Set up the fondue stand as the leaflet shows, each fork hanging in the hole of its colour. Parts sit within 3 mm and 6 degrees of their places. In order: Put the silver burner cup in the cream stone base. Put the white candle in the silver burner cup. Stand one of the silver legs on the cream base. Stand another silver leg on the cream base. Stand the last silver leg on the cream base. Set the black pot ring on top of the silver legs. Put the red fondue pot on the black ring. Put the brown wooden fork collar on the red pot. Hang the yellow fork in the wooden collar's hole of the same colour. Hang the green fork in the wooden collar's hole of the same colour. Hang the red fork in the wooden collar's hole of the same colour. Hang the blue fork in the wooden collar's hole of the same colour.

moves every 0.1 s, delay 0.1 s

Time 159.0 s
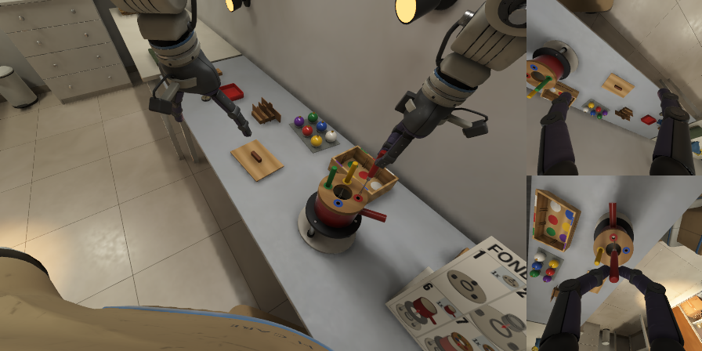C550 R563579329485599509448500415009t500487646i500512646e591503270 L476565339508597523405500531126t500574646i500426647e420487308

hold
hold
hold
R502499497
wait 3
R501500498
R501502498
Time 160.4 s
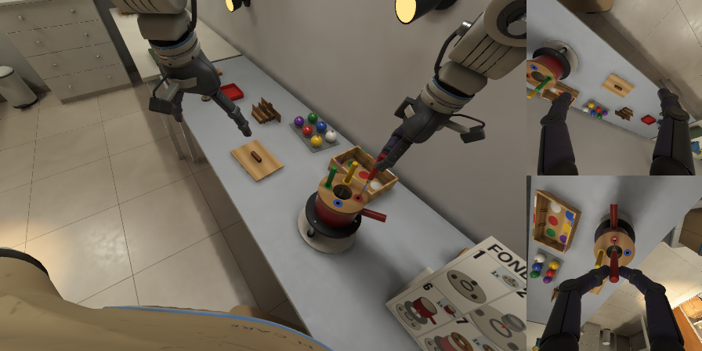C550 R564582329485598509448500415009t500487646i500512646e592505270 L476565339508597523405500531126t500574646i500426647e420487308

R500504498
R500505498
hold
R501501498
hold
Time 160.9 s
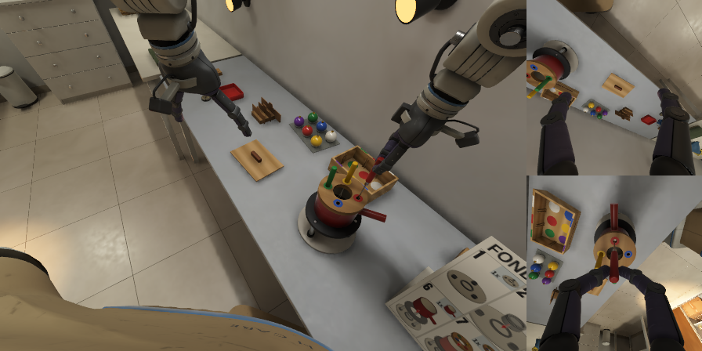C550 R564584330485598509448500415009t500487646i500512646e593506271 L476565339508597523405500531126t500574646i500426647e420487308

hold
R500500497
R500504497
R500510498
R500519499
R500526499
R500528498
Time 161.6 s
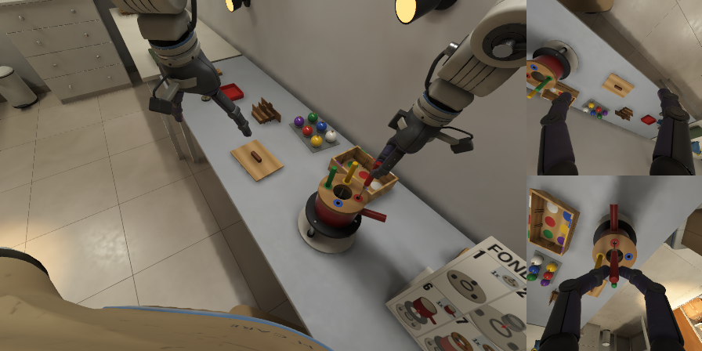C550 R564589330485598509448500415009t500487646i500512646e594509272 L476565339508597523405500531126t500574646i500426647e420487308

R501524497
R500519498
R500515498t500510496i500487495
R500509498t500503499i500495499
R501504498t500499500i500501500
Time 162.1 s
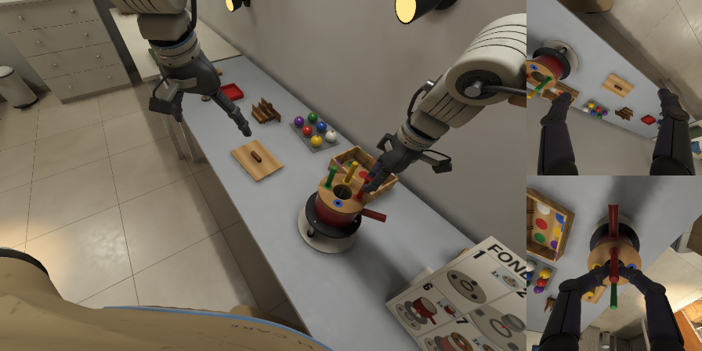C550 R564601329485598509448500415009t500487646i500512646e595516274 L476565339508597523405500531126t500574646i500426647e419487308

R501501498t500497500i500503500
Rt500495500i500505500
Rt500492500i500508500
Rt500494500i500506500
Rt500497500
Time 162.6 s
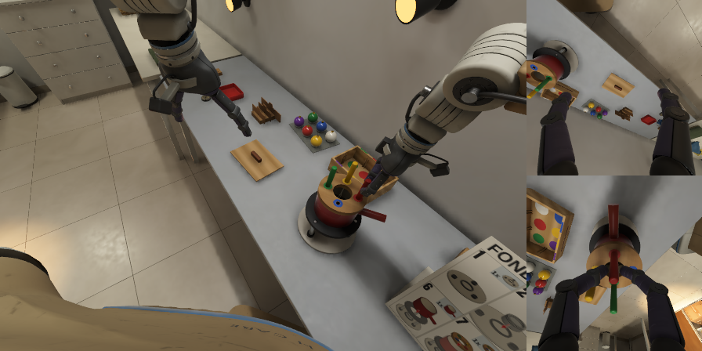C550 R564603329485598509448500415019t500482646i500517647e595517274 L476565339508597523405500531126t500574646i500426647e420487308

hold
hold
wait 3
R500493498
R500485498
R500472498
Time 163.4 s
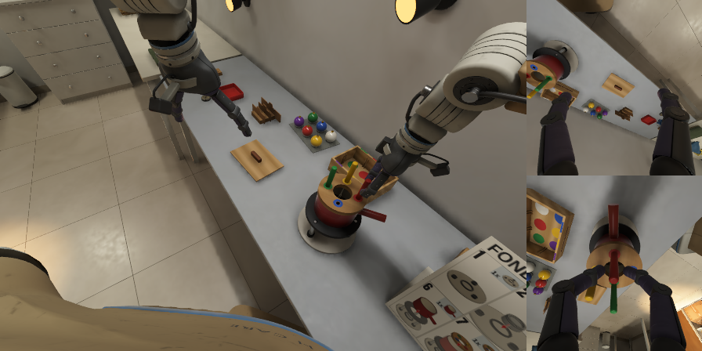C550 R564602329485598509448500415026t500478646i500521647e595517274 L476565339508597523405500531126t500574646i500426647e420487308

R502462498500502500500
R511459493499505500500
R522464487499507500500e511477485
R537476480500509500500
R549489474500510499500
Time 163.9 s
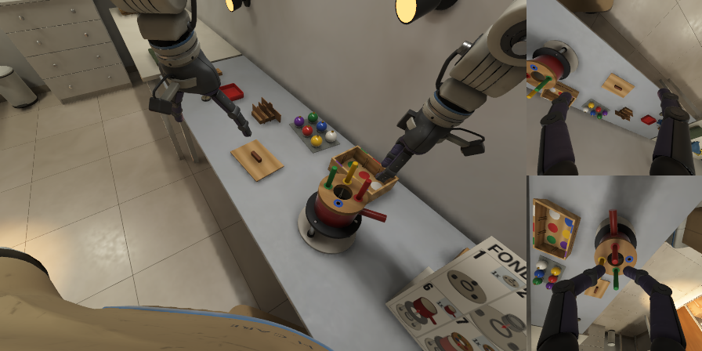C550 R568585327486598510443500418026t500479646i500521647e598506269 L476565339508597523405500531126t500574646i500426647e420487308

R556497471499510500500
R557499470499511500500
R556499471499512500500
R556499470499512499500
R556500471499512499500
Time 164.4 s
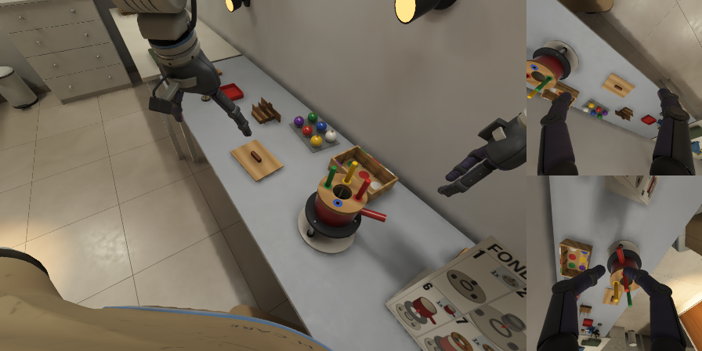C550 R595582314488599512428500431026t500479646i500521647e618505253 L476565339508597523405500531126t500574646i500426647e419487309

R555499471499513499500e521502471
R555499471499513499500e518502471
R555499471500513499500e516504472
R555499471500513500500e514506474
R555499472500513500500
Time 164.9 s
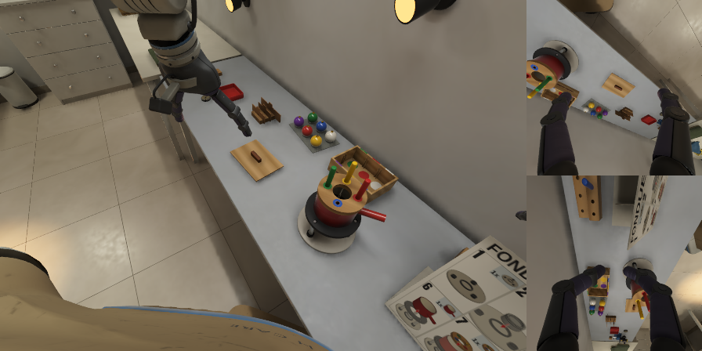C550 R624583300492599514414500448026t500478646i500521647e630507236 L476565339508597523405500531126t500574646i500426647e419487309

R553500473500513499500
R550505474500512499500
R539518479500512499500
R526533486500512499500
R511546494500510499500
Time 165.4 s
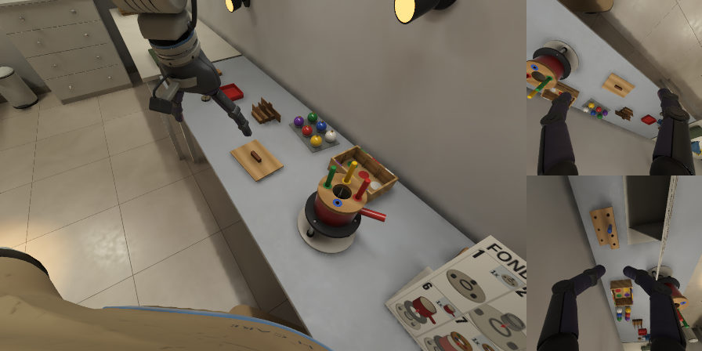C550 R651586287494599516405499469026t500478646i500521647e635512226 L476565339508597523405500531126t500574646i500426647e419487309

R502555498501509499500
R498552499501508499500
R498545498501506500500
R498529499501503500500
R498515500
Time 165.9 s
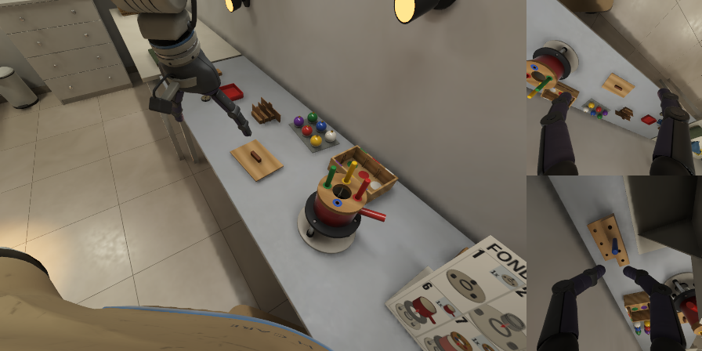C550 R654612285497599517401499484026t500479646i500521647e638525225 L476565339508597523405500531126t500574646i500426647e419487309

R497506500
R498503500
hold
hold
R498499499
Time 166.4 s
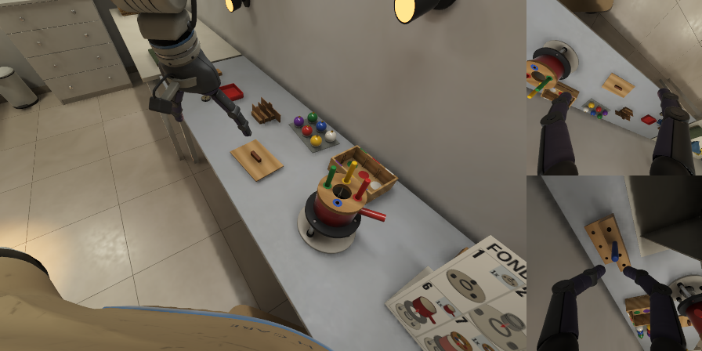C550 R654618285497598517401500485026t500479646i500521647e639528225 L476565339508597523405500531126t500574646i500426647e419487309

hold
hold
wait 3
R497497500
hold
hold
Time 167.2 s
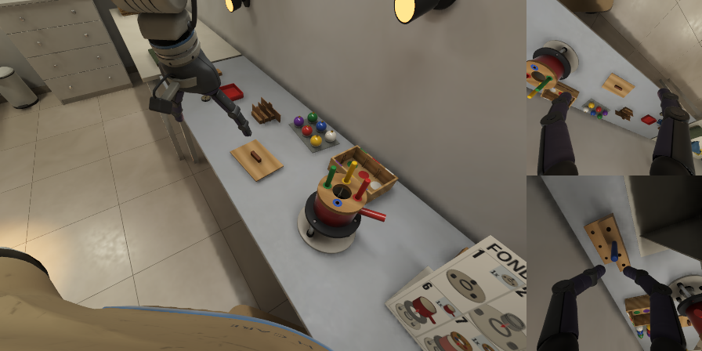C550 R654618285497598517401500485026t500479646i500521647e639528225 L476565339508597523405500531126t500574646i500426647e419487309

hold
R499505499
R499512498500501499500
R499520497
R498524498t500505500i500495500
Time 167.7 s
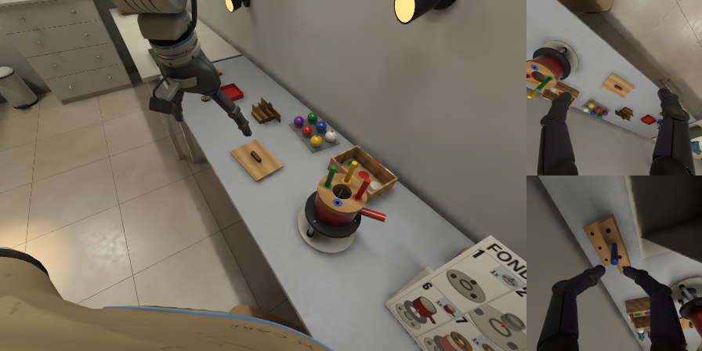C550 R654621285498598517401500486026t500479646i500521647e639529225 L476565339508597523405500531126t500574646i500426647e419487309

R498521499
R498513499i500495500
R499505499t500505500i500495500
R499501499i500495500
Rt500505500i500495500
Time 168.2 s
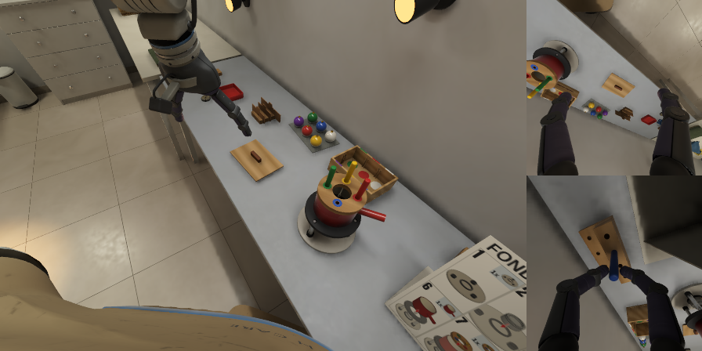C550 R654630285498598517401500486014t500485646i500515647e638533227 L476565339508597523405500531126t500574646i500426647e419487309

Rt500501500i500499500
Rt500505498i500493497
Rt500509496i500485493
R499498499t500513494i500480491
R499492499
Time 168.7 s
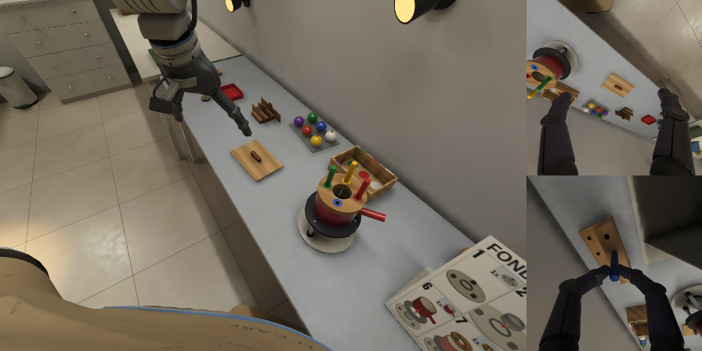C550 R654630285498598517401500486010t500487646i500513646e638534227 L476565339508597523405500531126t500574646i500426647e419487309

R499483499
R498469500
R498459500
R498452500
R497452500
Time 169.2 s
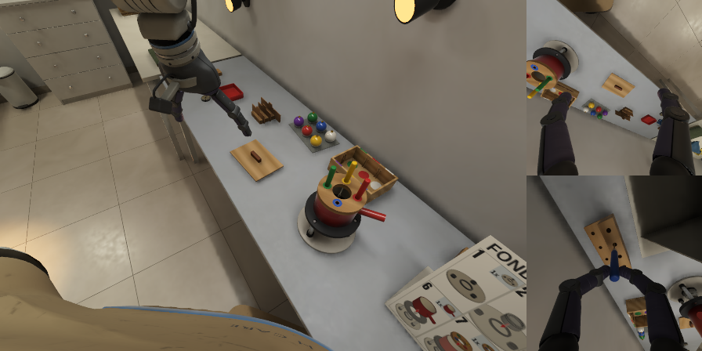C550 R654619285498598518401501486009t500487645i500513646e639529224 L476565339508597523405500531126t500574646i500426647e419487309

R491454506499496501500
R483458513499492501500
R473462523500490500500e490478522
R465467529500490500500e487478527
R460469533500490500500
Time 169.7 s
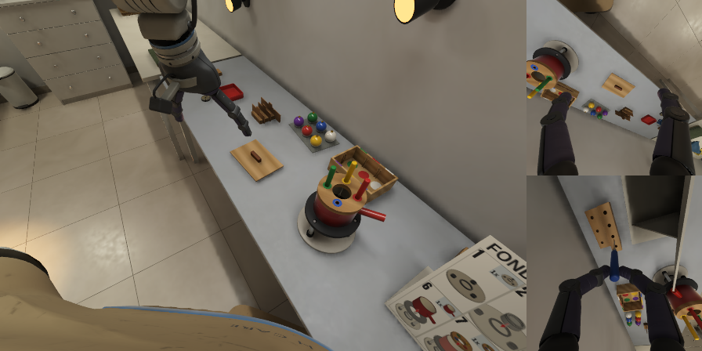C550 R646596292496598517403500475009t500487645i500513646e637519227 L476565340508597523405500531126t500574646i500426647e419487309

R458472534500491500500e480479535
R458475533500491500500e477479534
R457475532500491500500e474481535
R455475531500489500500
R454475528500488501500
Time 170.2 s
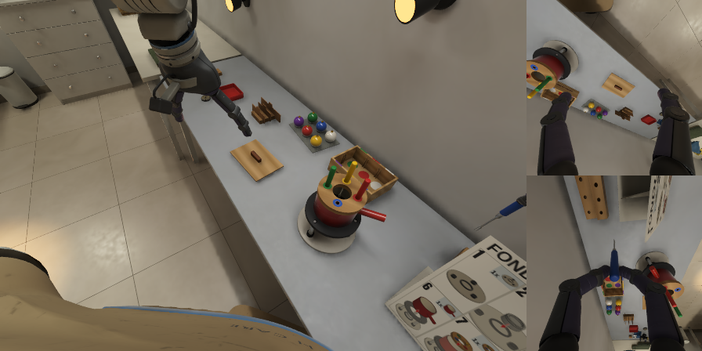C550 R625583309494599516409501459009t500487645i500513646e627508243 L476565339508597523405500531126t500574646i500426647e419487309

R452474525500487501500e467481528
R451475521501487500500e466479523
R449474518501486500500
R448475514500486500500
R447475511500486501500
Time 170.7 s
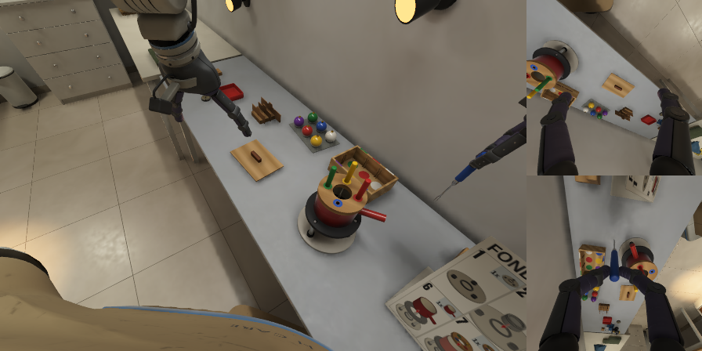C550 R603572321490599514419501441009t500487645i500513646e611498255 L476565339508597523405500531126t500574646i500426647e419487308

R446475508500487501500e464484512
R447476504500487501500e465485508
R446478501501487500500e465487508
R444484500501487500500
R444493500500485500500
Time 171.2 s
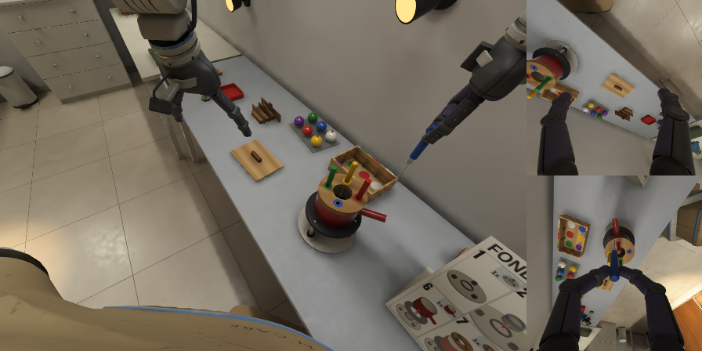C550 R575559325487598511436500423009t500487645i500513646e593490261 L476565339508597523405500531126t500574646i500426647e420487308

R449510500500484501500
R458527500500484501500
R472539499500487501500
R486542498500490501500
R495533498
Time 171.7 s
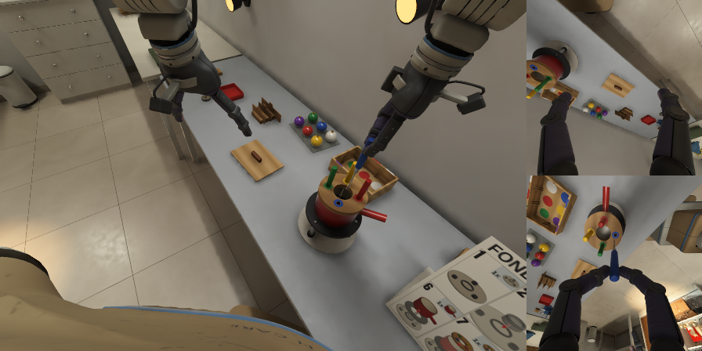C550 R550570326484599507460500408009t500487645i500513646e583494267 L477565339508597523405500531126t500574646i500426647e420487308

R500518498501498500500
R501507498
R500504498
hold
R501500498
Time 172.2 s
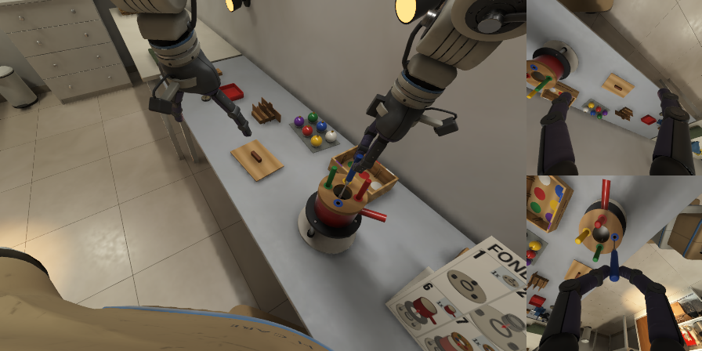C550 R549578326484598507463500407009t500487645i500513646e585499270 L476565339508597523405500531126t500574646i500426647e420487308

hold
hold
R501499498
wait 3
R502499498
R502499497
R502499497
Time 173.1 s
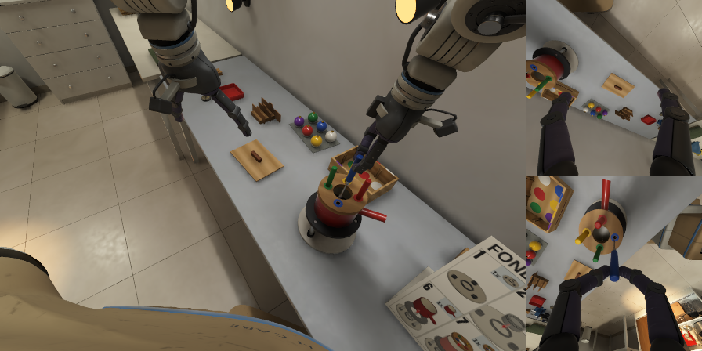C550 R550578326484598507463500407009t500487645i500513646e585500270 L476565339508597523405500531126t500574646i500426647e420487308

hold
hold
hold
R500501498500500501500
R500503499499500501500
R500505499
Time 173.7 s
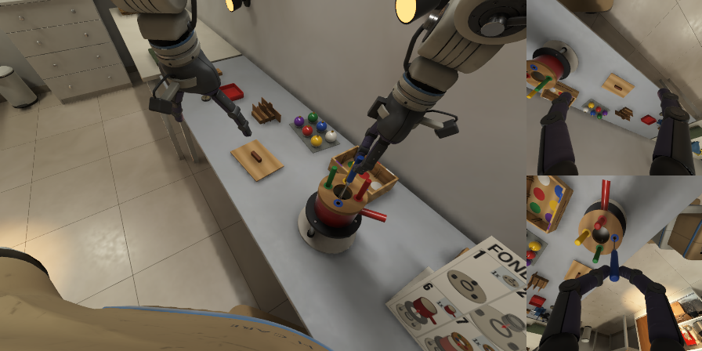C550 R550579326483598507463500407009t500487645i500513646e586500270 L476565339508597523405500531126t500574646i500426647e420487308

R500505499
R501505498
R501505498
R501505498
R501505498
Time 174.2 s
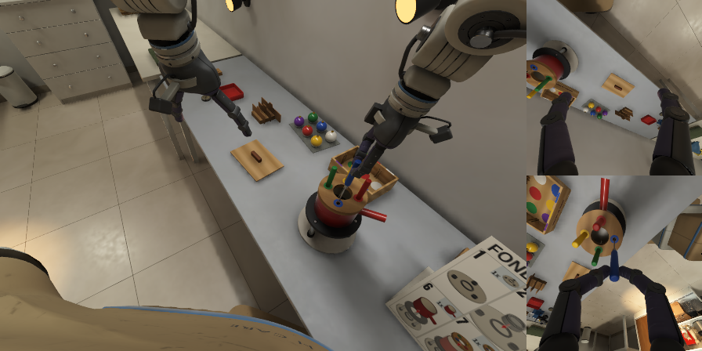C550 R550582326483598506463499407009t500487645i500513646e586502271 L476565339508597523405500531126t500574646i500426647e420487308

R501504498
R500502498
R500500498
hold
hold
R501504498
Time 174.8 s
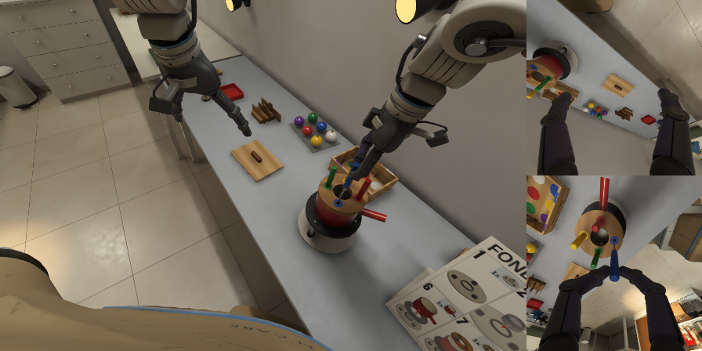C550 R550584326483598506463499407009t500487645i500513646e586503272 L476565339508597523405500531126t500574646i500426647e420487308

R501510498
R501519498
R500526498
R500527498
R500525498
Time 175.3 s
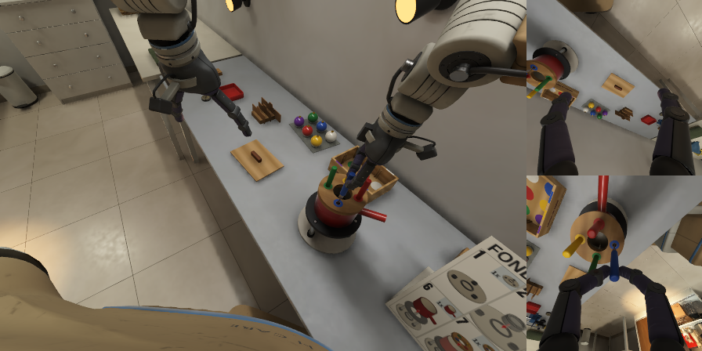C550 R550593326483598506463499407009t500487645i500513646e587508274 L476565339508597523405500531126t500574646i500426647e420487308

R501519498
R501514498t500509496i500486494
R501509498t500503499i500495499
R500505498t500499500i500501500
R500501498t500497500i500503500
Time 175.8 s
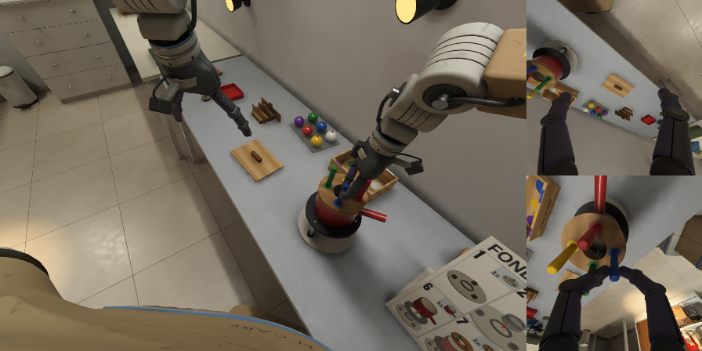C550 R550602326483598506463499407010t500487646i500513647e588514276 L476565339508597523405500531126t500574646i500426647e420487308

Rt500495500i500505500
Rt500493500i500507500
hold
hold
R501493498
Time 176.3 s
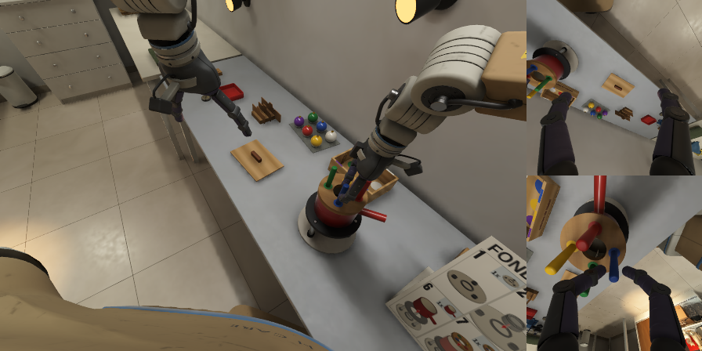C550 R550602326483598506463499407024t500479646i500520647e588514276 L476565339508597523405500531126t500574646i500426647e420487308

R501487498t500494500i500506500
R501477498t500485500i500515500
R502470497501500499500
R511465491503500496500
R521465484504501493500
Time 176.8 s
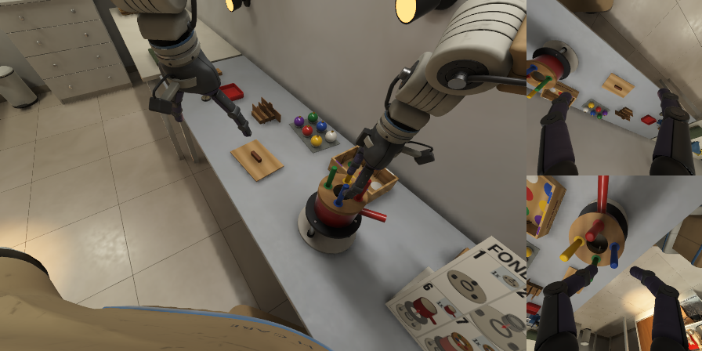C550 R550592325484599507463501407051t500465646i500533647e588509274 L476565339508597523405500531126t500574646i500426647e420487308

R532465477505502492500
R538469472505502493500
R542471469504501493500
R543473469503501494500
R543475470504501494500e527482465
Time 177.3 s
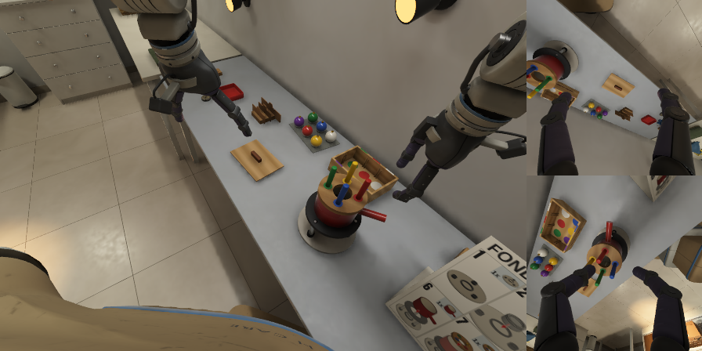C550 R568576313497599516462514409055t500464646i500536647e601496261 L476565339508597523405500531126t500574646i500426647e420487309

R542477470504501493500
R538479472503501494500
R532482477502501495500e514490470
R522487484e506490478
R513492489500500498500e502492486
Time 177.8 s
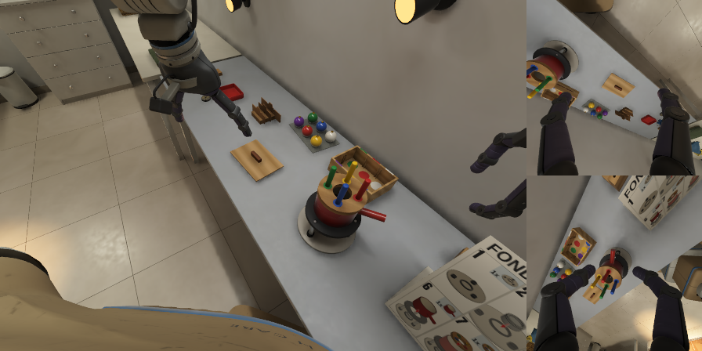C550 R588566301507597523462524411055t500464646i500536647e613488243 L476565339508597523405500531126t500574646i500426647e419487309

R506496495
R502498498
hold
hold
hold
hold
